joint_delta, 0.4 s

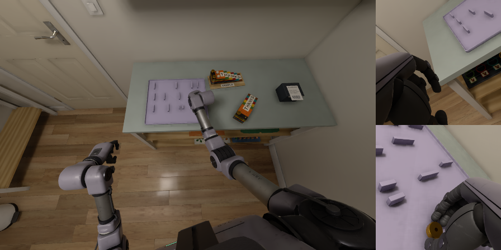R joints 28 -7 65 -1 -57 -9, 641 -186 21, 0 0 -100, 98 18 0, 27, tips 15 26 124, 22 67 125, 5 68 125, -11 40 66, -27 38 59. L joints -7 17 133 17 -87 4, 410 299 147, 0 0 -100, -99 15 0, 15, tips 15 -25 109, 23 -67 109, 5 -43 74, -11 -40 66, -27 -38 59. Torso joints 557. Base. Head -17 69. Camera 213 -16 784, 35 -11 -93, -29 -96 0

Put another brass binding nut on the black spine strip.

R500500500500500500478t500506499i499494500m500493500r500500500l500500499 L500500500500500500501t500500500i501500500m500500500r500500500l500500500 B500500500 E501500
